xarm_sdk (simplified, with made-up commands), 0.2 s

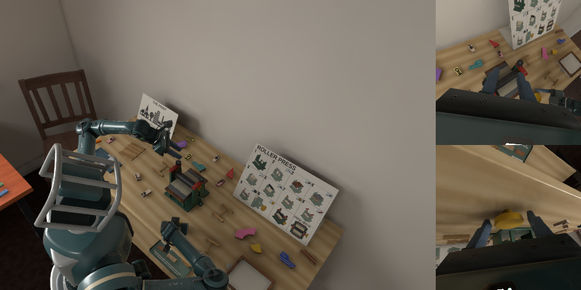R 363 88 22, 30 53 -79, -86 50 1, 77. L 452 275 281, 66 -25 -71, -35 -94 1, 38. Base. Camera 125 -671 1298, 35 63 -69, 90 -44 5
right.set_servo_cartesian([362.6, 87.8, 22.0, 178.9, 37.6, -121.0])
right.set_gripper_position(595)
left.set_servo_cartesian([451.6, 275.0, 281.3, 179.4, -45.0, -19.8])
left.set_gripper_position(297)
base.move(0.0, 0.0, 0.0)

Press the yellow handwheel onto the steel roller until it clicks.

right.set_servo_cartesian([362.8, 87.4, 22.1, 178.9, 37.7, -121.0])
left.set_servo_cartesian([451.5, 275.0, 281.3, 179.4, -45.0, -19.8])
base.move(-0.1, 0.0, 0.0)
